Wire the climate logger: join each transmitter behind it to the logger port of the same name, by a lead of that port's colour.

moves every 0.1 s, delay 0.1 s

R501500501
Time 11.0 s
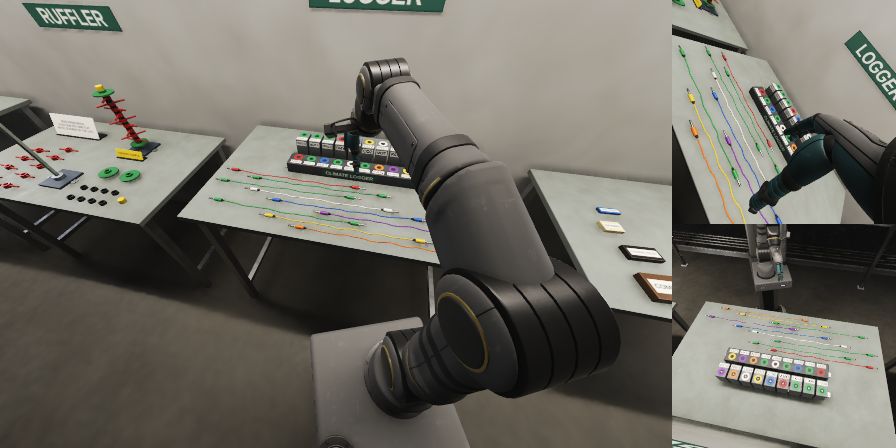C550 R509575368500600500485500599081t513490603i518589604m503590605e533543268

R500497501
R500490501e500491500
R500481500e500482500
R501473500e500474500
R501470500e500471500
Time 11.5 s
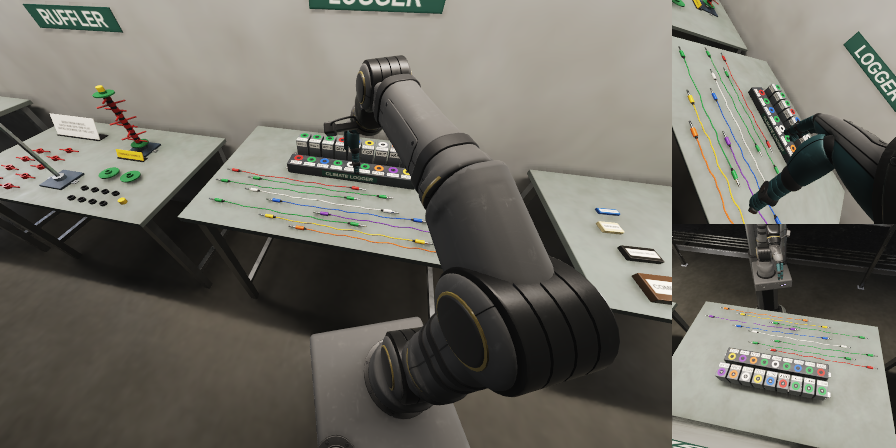C550 R509575368500600500485500599081t513490603i518589604m503590605e533543268

R501472501e500471500
R501479501e500476500
hold
hold
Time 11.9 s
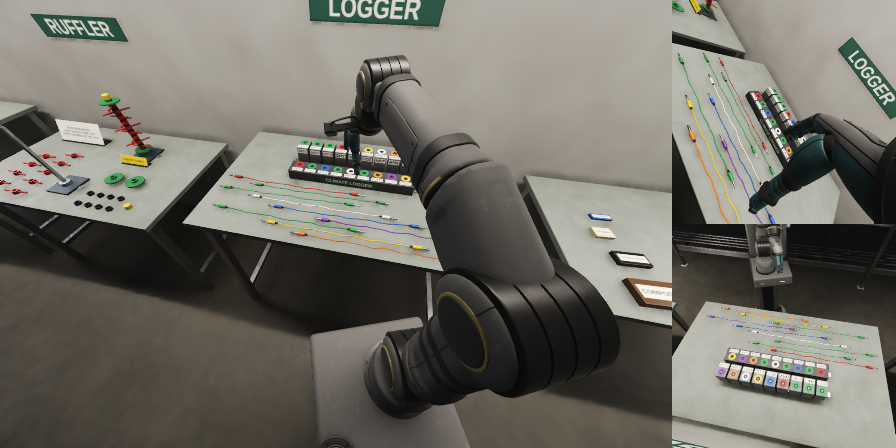C550 R509575368500600500485500599081t513490603i518589604m503590605e533543268

hold
hold
R500499501
B503503498
B509510493
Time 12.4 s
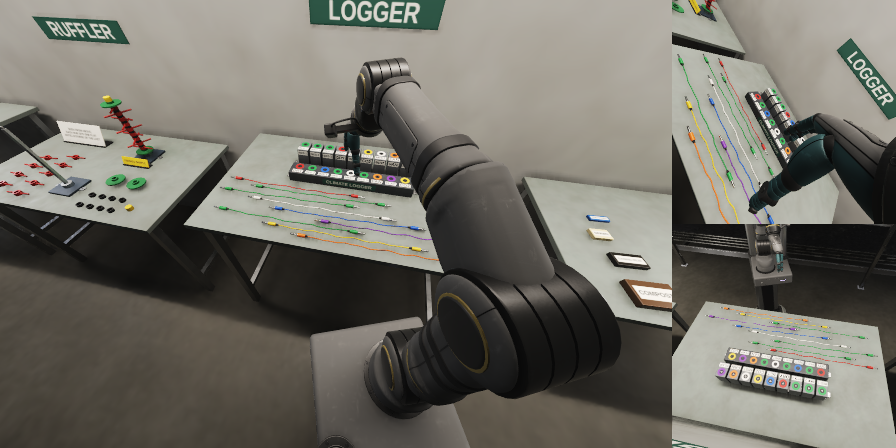C550 R509575368500600500485500599081t513490603i518589604m503590605e533543268

B516518487
B523526481
B529532476
B534538472
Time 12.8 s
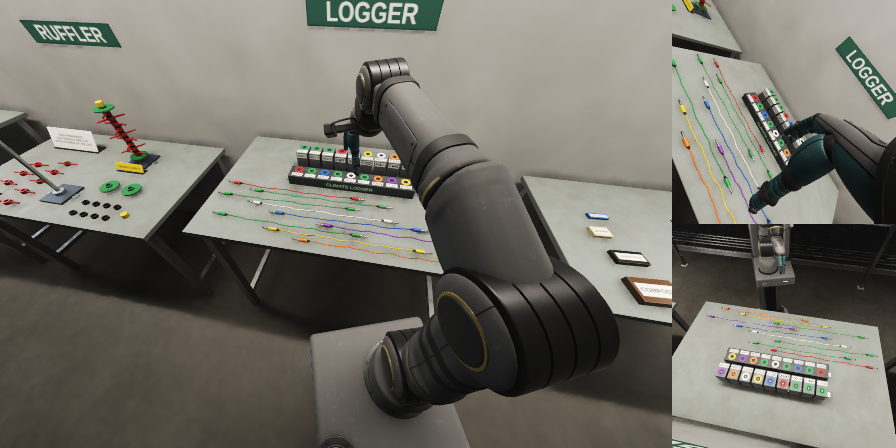C550 R509575368500600500485500599081t513490603i518589604m503590605e532543268

B539543469
B543546466
B545549464
B546550463
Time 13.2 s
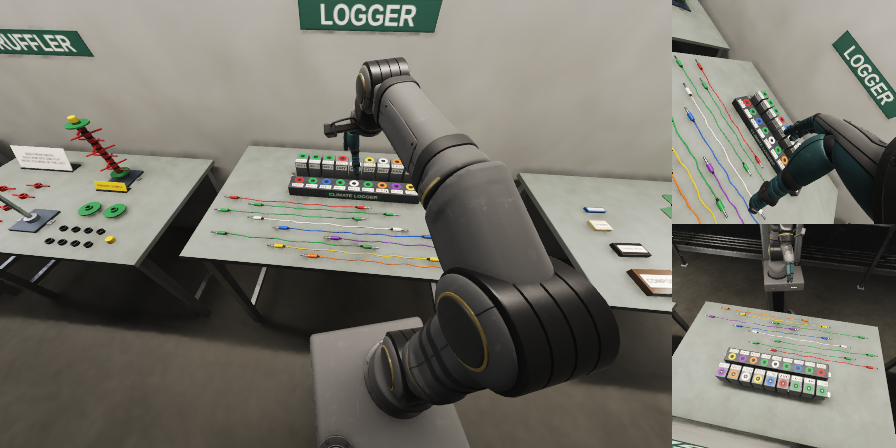C550 R509575368500600500485500599081t513490603i518589604m503590605e533543268

B547551462
B547550463
B544548464
B541545467
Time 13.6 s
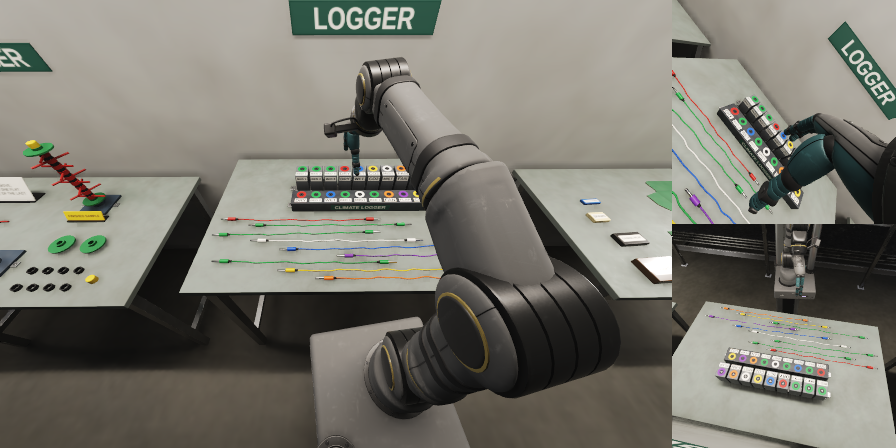C550 R509575368500600500485500599081t513490603i518589604m503590605e533543268

B537540470
B532535474
B526529478
B520522484
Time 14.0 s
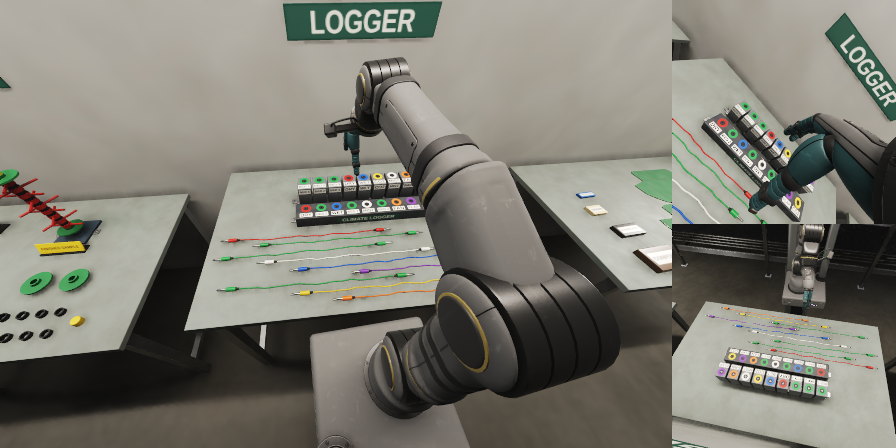C550 R509575368500600500485500599081t513490603i518589604m503590605e534543267

B513515490
B506507495
hold
hold
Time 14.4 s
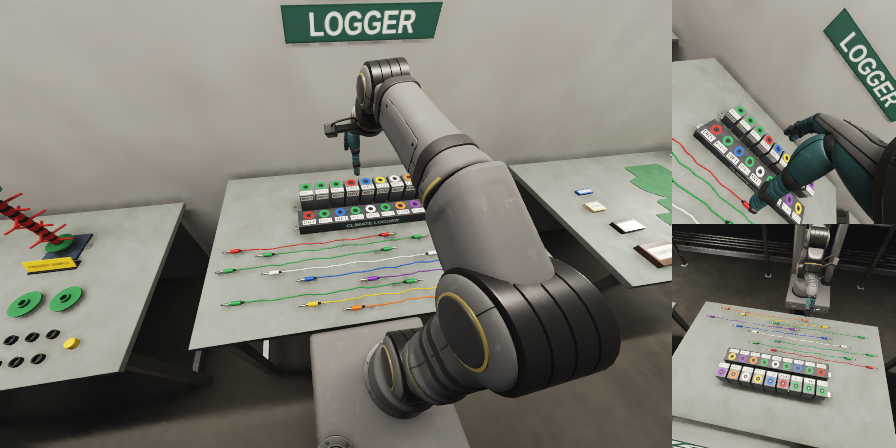C550 R509575368500600500485500599081t513490603i518589604m503590605e534543267

hold
hold
hold
hold
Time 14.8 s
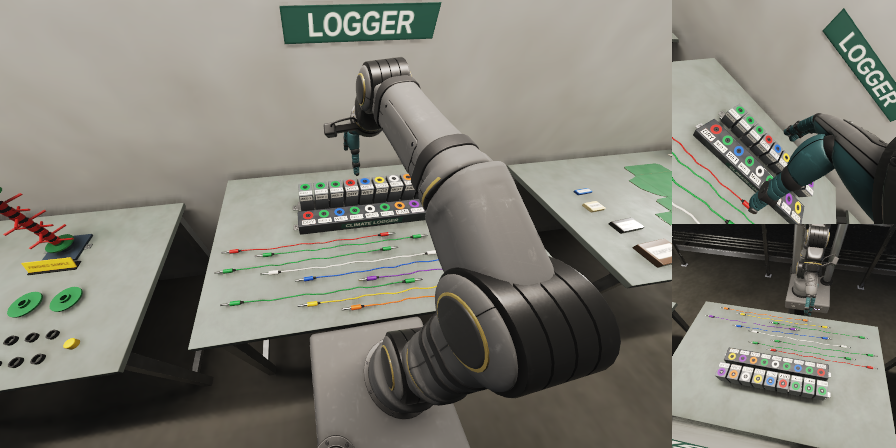C550 R509575368500600500485500599081t513490603i518589604m503590605e533543268

hold
Rm500497500
Ri498500500m500480498
Ri496500500m501457483
Ri496500500m502454463
Ri497500500m501472464
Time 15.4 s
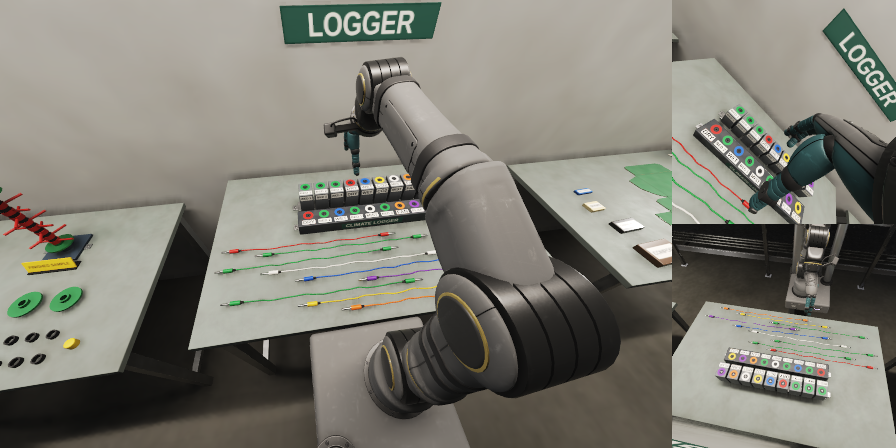C550 R509575368500600500485500599075t513490603i516589604m504566601e533543268

Rm501490478
hold
Rm500499495
R500500501t500501500i500499500
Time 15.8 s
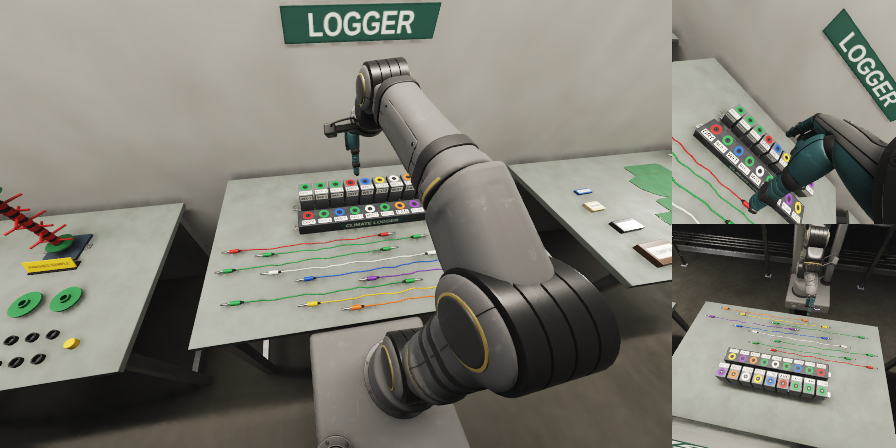C550 R509575368500600500485500599061t513490603i513589604m505537566e533543268

R494506501t500507501i500494501
R486513500500500502500t500512501i500488501
R474524500499500505500t500515501i500485501
R465533500498500508500t500512500i500487500
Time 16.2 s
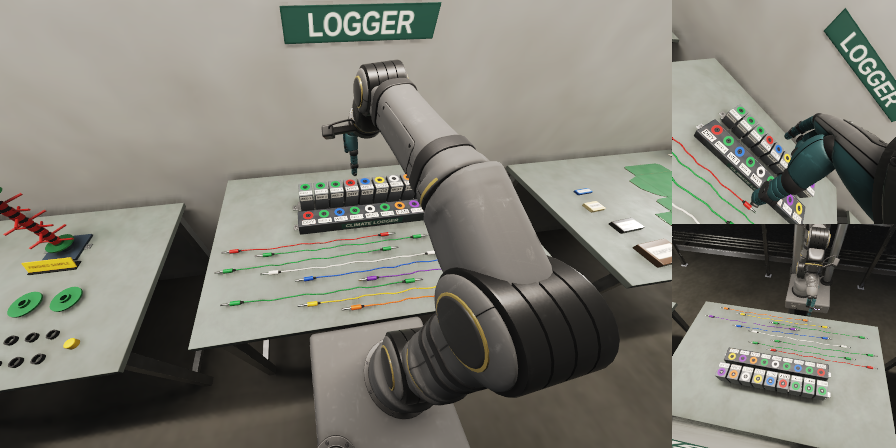C550 R507577368500600500485500599051t513496604i513582605m505537562e533543268

R457541501496501511500t500512500i500488500
R452546501496501513500t500513500i500488500
R450548500496501514500t500512500i500489500
R449549500496501515500t500509500i500495500
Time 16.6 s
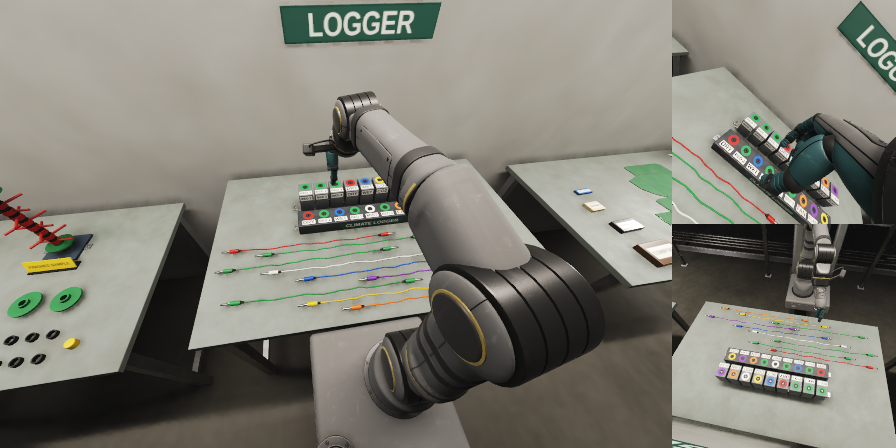C550 R495588368490599497485501599026t513512605i513565605m505537562e532543270

R449549500496501515500t500502500i500496500
R449549500496501515500i500498500
R449549500496501515500t501511497i501487497m500500499
R449549499496501516500t500501500i500499500m501500500
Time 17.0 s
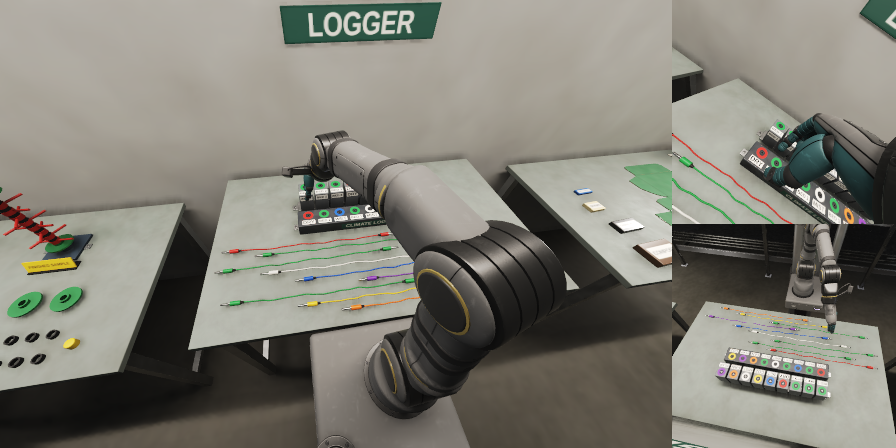C550 R478604368474596493486503599016t513519605i513558605m505537562e530543277

R449549499496501516500t499500500m500500501
R449550499496501516500t499497501i499505501m500500501
R449550500496502515500
R449550500496502515500
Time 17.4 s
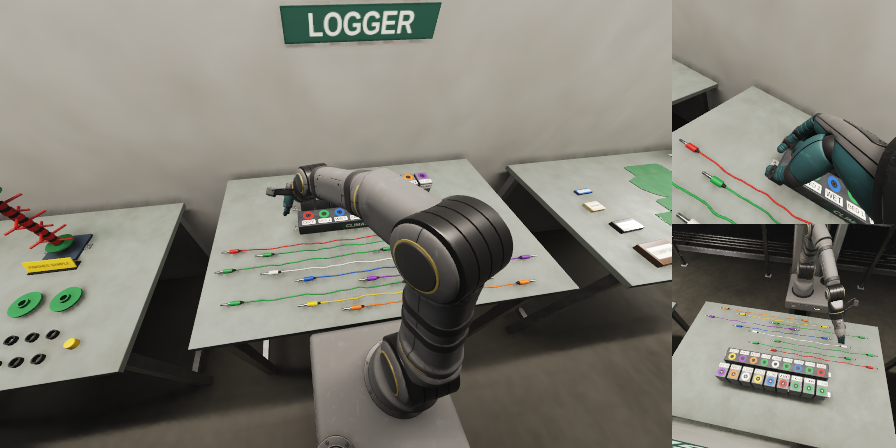C550 R461619368459590489486506599013t513521604i513557605m505537563e526546287

R450551500496501515500
R451552500496501515500
R453554500496501515500
R455554500496501515500
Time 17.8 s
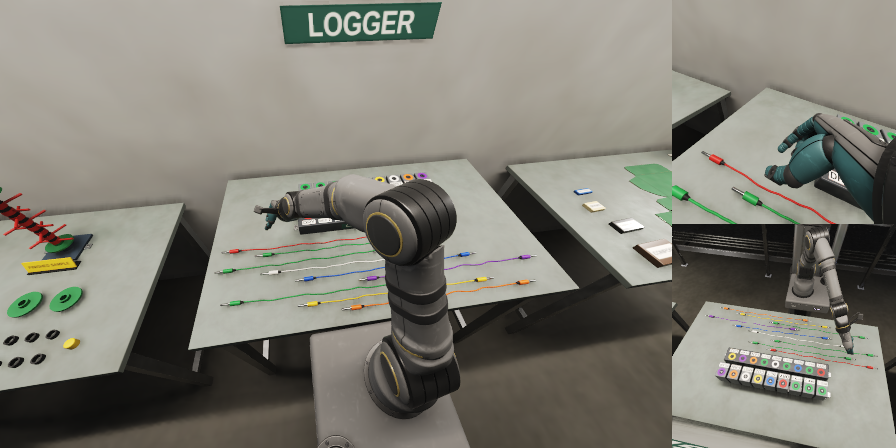C550 R445635368445582486486508599013t513521605i513557605m505537563e521552301

R460552500496501514500
R465548501497501511500
R473539501
R479530500500501504500
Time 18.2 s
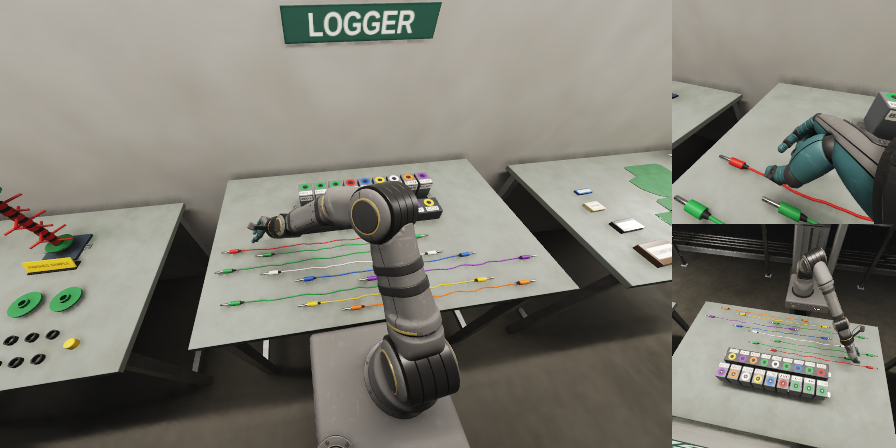C550 R431651367433573483486511598013t513521605i513557605m505537563e518566317

R488519500
R494510500
hold
hold
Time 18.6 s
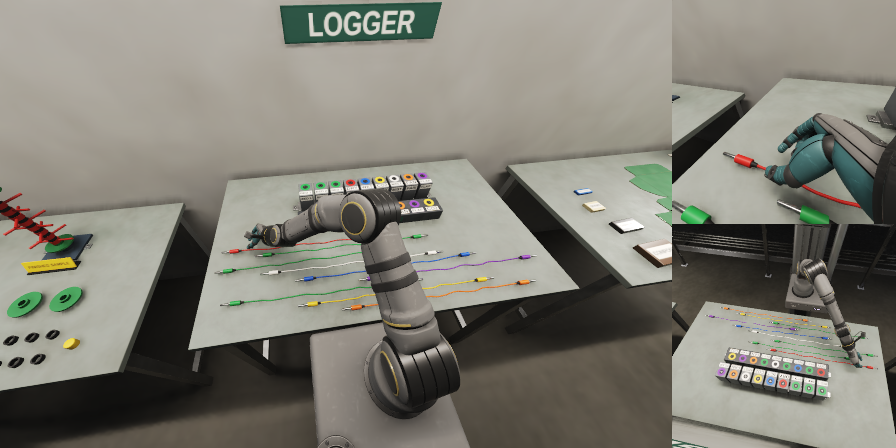C550 R425659367431570483486510599013t513521605i513557605m505537563e514573321

R501500500
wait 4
R502499500
hold
hold
hold
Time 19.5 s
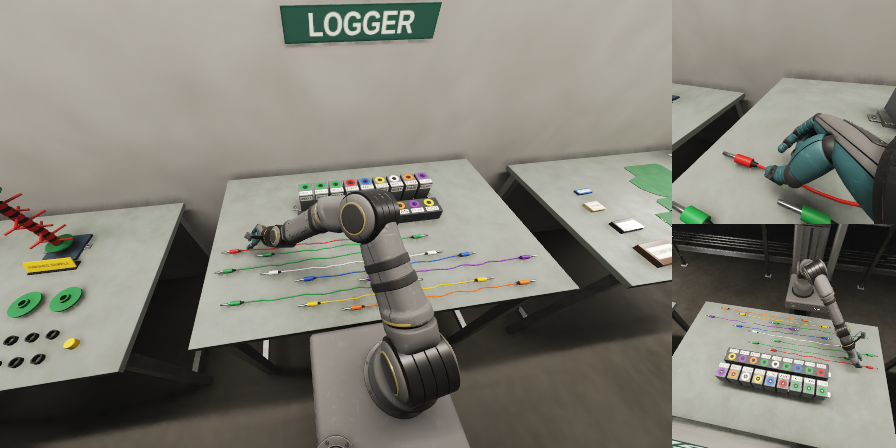C550 R425660367431570483486510599013t513521605i513557605m505537563e514573322

R493501499
R485504498
R476508496
R471511495
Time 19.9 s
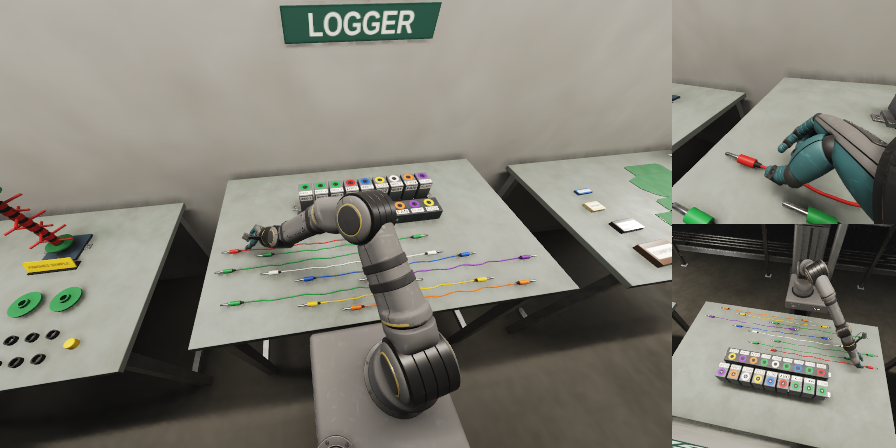C550 R423660367431570483486510599013t513521605i513557605m505537563e513574321

R471515495
R473518495
R481519497
R489517498
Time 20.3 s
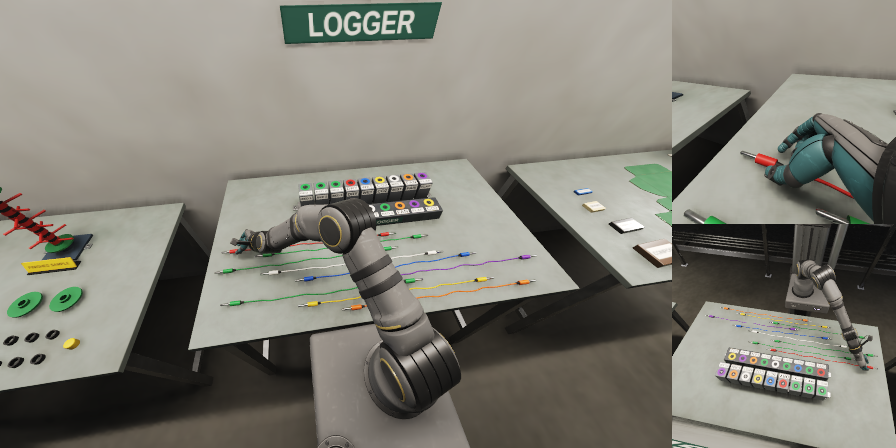C550 R414665366431570483486510599013t513521605i513557605m505537563e505579320

R496512500
hold
hold
Rt500504500i499500501
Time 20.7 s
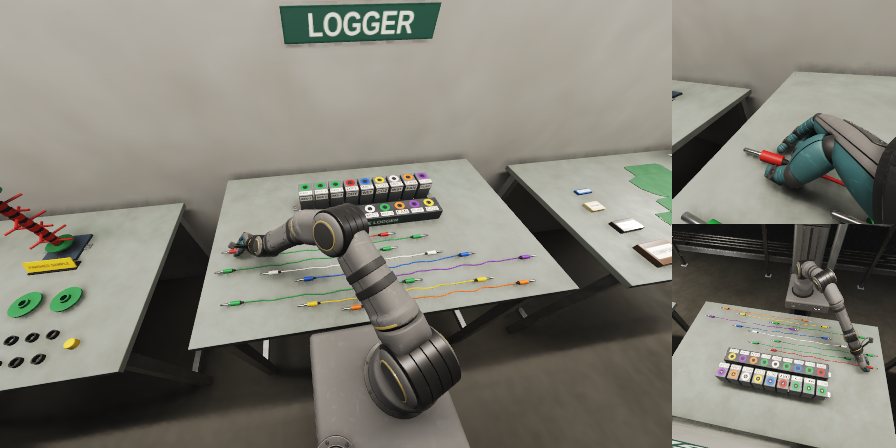C550 R411668366431570484487509599012t513521605i513555605m505537563e501582321

Rt500506500i499498501
Ri499497501
R500504498t500505500i500496500
Rt500505500i500494500
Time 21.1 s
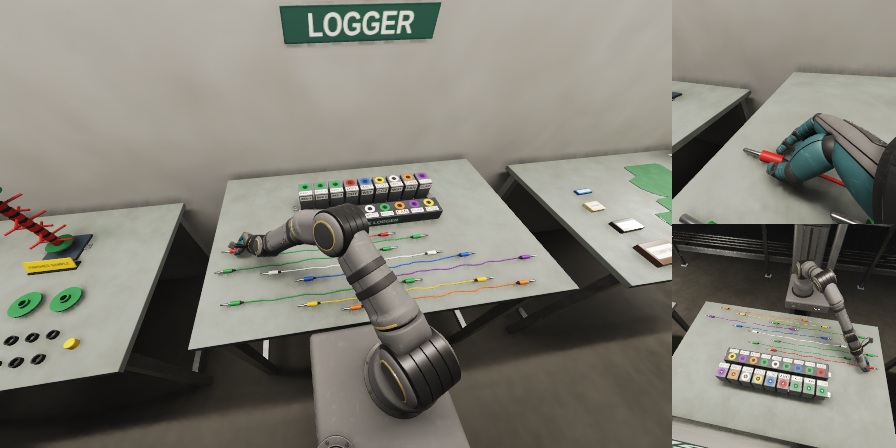C550 R411668366430570484487509599006t513526605i513553606m505537563e501583321

Rt500505500i500494500
Rt500504499i500496499
Rt501510496i501490496m500500498
Rt501516494i502484493m500500497
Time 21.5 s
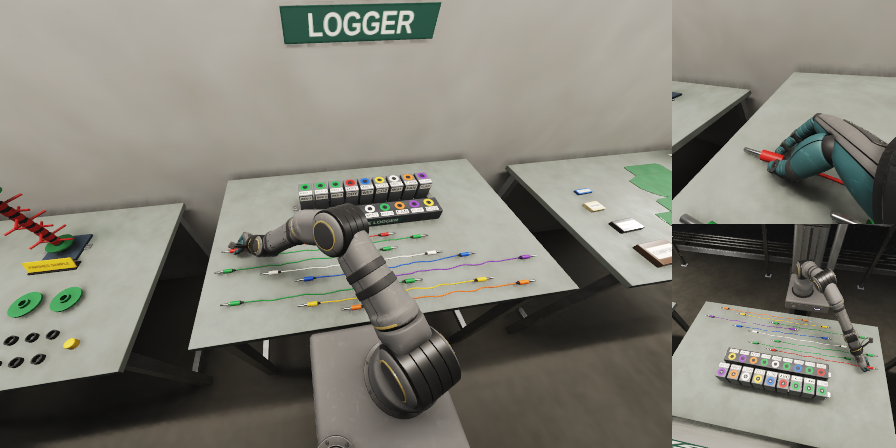C550 R411668366430570484487509599003t513528605i514551606m505537563e501583321

Rt502517493i503483493
Rt502518493i503483493m500500497
hold
Rm500500497
